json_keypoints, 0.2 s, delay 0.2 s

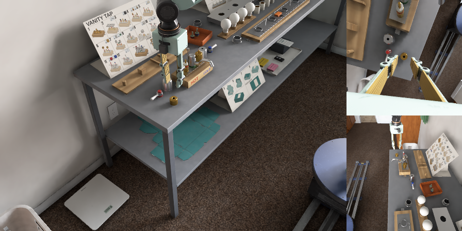R 780 656 934, 0 -1 -100, -99 -16 1, 50. Base. Camera -37 1519 1842, 50 -52 -69, -75 -66 -5
{"arm": {"points": [780.2, 657.4, 1053.8, 814.0, 661.6, 933.5, 745.3, 650.2, 934.0]}, "base": [0.0, 0.0, 0.000]}

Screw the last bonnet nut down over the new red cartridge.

{"arm": {"points": [778.0, 661.7, 1000.3, 811.7, 669.9, 880.2, 744.1, 653.0, 880.4]}, "base": [0.0, -0.1, 0.000]}
